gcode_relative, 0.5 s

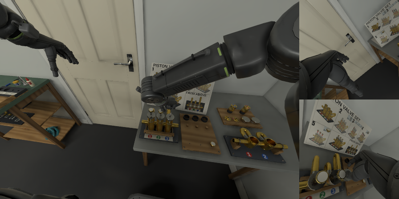R 479 -10 182, 0 0 -100, 78 -63 0, 1, tips 8 35 102, 13 62 105, 5 37 62, -8 34 56, -17 33 50. L 446 363 387, 0 0 -100, -100 0 0, 81, tips 13 10 103, 18 -89 104, 3 -90 105, -11 -90 102, -24 -88 86. Base. Camera 137 7 562, 72 12 -68, 15 -99 0

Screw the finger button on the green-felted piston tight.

T1 G91 G1 X-0.3 Y0.0 Z0.1 A0.0 B0.0 C0.0 S44.7
T1 M100 (thumb) -1.6 6.5 0.6
